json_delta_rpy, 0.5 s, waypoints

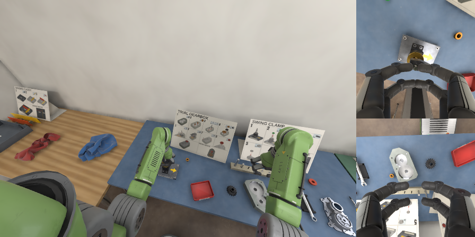R 485 -307 230, 0 0 -100, 0 100 0, 22, tips 18 -19 131, 18 19 130, -18 19 130, -18 -19 131. L 469 190 126, 0 0 -100, 28 -96 0, 8, tips 18 11 129, 18 -13 130, -18 -6 129, -18 5 129. Base. Camera 114 20 838, 72 18 -67, 24 -97 0

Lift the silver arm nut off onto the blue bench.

{"right": {"position": {"x": 0.1, "y": 0.0, "z": 0.1}, "thumb": {"thumb_x": 0.0, "thumb_y": -0.4, "thumb_z": 0.2}, "index": {"index_x": 0.0, "index_y": 0.0, "index_z": -0.1}, "middle": {"middle_x": 0.0, "middle_y": 0.0, "middle_z": -0.1}, "ring": {"ring_x": 0.0, "ring_y": -0.3, "ring_z": -0.1}}, "left": {"position": {"x": 10.7, "y": -11.1, "z": -0.5}, "rotation": {"roll": 0.1, "pitch": 0.0, "yaw": 51.7}, "grip": 0.00, "thumb": {"thumb_x": 0.0, "thumb_y": -4.4, "thumb_z": -2.4}, "index": {"index_x": 0.0, "index_y": 8.8, "index_z": -4.5}, "middle": {"middle_x": 0.0, "middle_y": 7.1, "middle_z": -4.0}, "ring": {"ring_x": 0.0, "ring_y": -6.9, "ring_z": -4.1}}, "base": {"forward": 0.1, "left": -0.1, "turn_left": 0.0}}
